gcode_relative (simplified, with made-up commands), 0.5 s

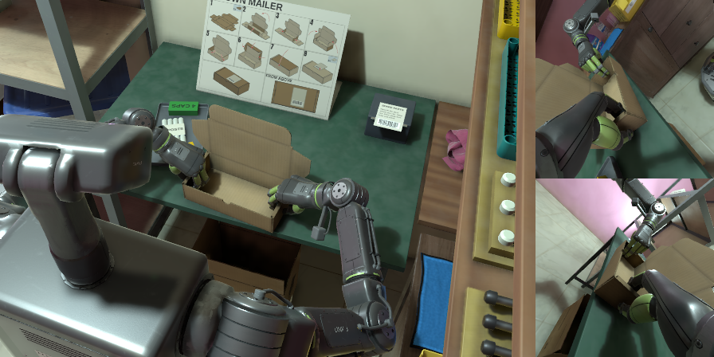R 523 -121 863, 21 26 -94, 8 96 28, 7, tips 15 44 123, 23 66 124, 7 66 124, -10 43 55, -22 42 50. L 524 125 858, 19 -7 -98, 6 100 -5, 4, tips 14 -35 124, 23 -54 124, 7 -55 125, -10 -43 56, -22 -42 51. Base. Camera -257 -344 1889, 63 22 -75, 35 -94 2

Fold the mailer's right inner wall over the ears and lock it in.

T1 G91 G1 X0.4 Y-0.2 Z0.6 A13.4 B-2.1 C2.2 S0.1
T2 G91 G1 X0.4 Y-0.4 Z-0.2 A0.0 B0.0 C0.0 S0.0
T2 M100 (thumb) 0.1 1.2 0.9
T2 M100 (middle) -0.6 2.1 -2.5
